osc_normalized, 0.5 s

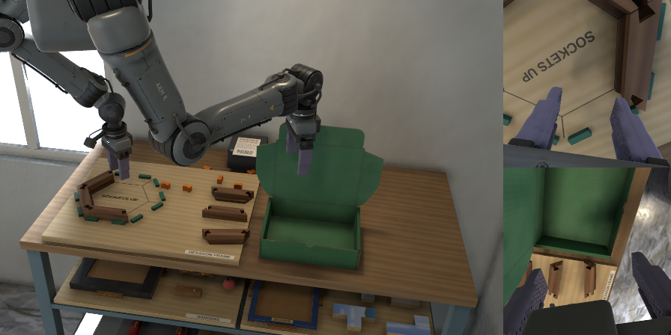R 463 12 271, 0 0 -100, 0 -100 0, 94. L 18 339 80, 0 0 -100, -45 89 0, 54. Base. Camera 64 -1164 1007, 20 83 -53, 98 -21 3

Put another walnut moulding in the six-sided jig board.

[0.000, 0.000, 0.000, 0.000, 0.000, 0.000, -1.00, 0.704, -0.243, 0.001, 0.003, 0.000, -0.483, -0.15, 0.000, 0.000, 0.000]
